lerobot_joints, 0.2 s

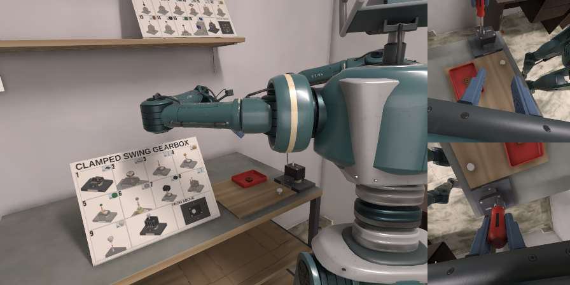R joints 108 -12 -112 57 -61 80 -56, 487 104 230, -1 -1 -100, 88 48 -2, 22. L joints 89 81 -88 101 -47 77 -75, 408 304 262, 1 -70 -71, -100 -1 -1, 42. Torso joints 487. Base. Camera -549 346 530, 95 6 -30, 5 -100 -6
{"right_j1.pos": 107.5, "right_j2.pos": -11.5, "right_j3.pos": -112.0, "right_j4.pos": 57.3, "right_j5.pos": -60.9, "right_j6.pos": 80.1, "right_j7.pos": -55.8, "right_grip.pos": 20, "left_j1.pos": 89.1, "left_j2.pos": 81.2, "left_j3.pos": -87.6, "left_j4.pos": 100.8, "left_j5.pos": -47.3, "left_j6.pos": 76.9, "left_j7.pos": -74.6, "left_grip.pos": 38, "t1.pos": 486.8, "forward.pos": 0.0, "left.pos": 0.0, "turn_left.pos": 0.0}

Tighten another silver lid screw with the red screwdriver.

{"right_j1.pos": 107.3, "right_j2.pos": -11.8, "right_j3.pos": -112.0, "right_j4.pos": 56.8, "right_j5.pos": -61.0, "right_j6.pos": 79.9, "right_j7.pos": -56.0, "right_grip.pos": 0, "left_j1.pos": 89.1, "left_j2.pos": 81.2, "left_j3.pos": -87.6, "left_j4.pos": 100.7, "left_j5.pos": -47.2, "left_j6.pos": 76.9, "left_j7.pos": -74.7, "left_grip.pos": 38, "t1.pos": 486.7, "forward.pos": -0.2, "left.pos": 0.1, "turn_left.pos": 0.0}
